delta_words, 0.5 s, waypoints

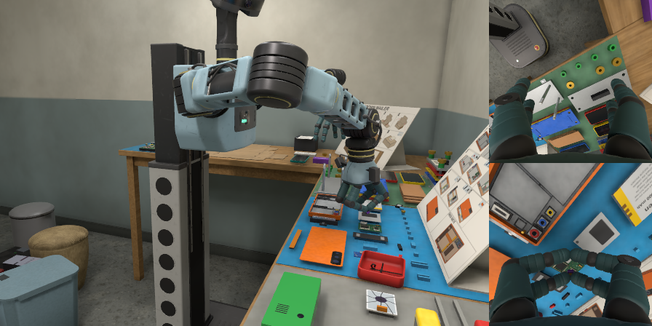R 292 287 771, 11 99 3, 92 -11 39, 0, tips 19 -7 108, 19 7 108, -19 8 109, -19 -8 109. L 331 167 1270, 0 100 0, 76 0 65, 112, tips 19 66 131, 19 -66 131, -19 -66 131, -19 66 131. Base. Camera 321, 0 21 98, 100 -1 0

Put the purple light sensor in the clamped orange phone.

R left 60 up 2 away 33 tipaway 1 cw 37 tipright 5t500500499i500499499m500498498r500502498 L right 0 tipaway 0i500500500m500500500r500500500 B500500500
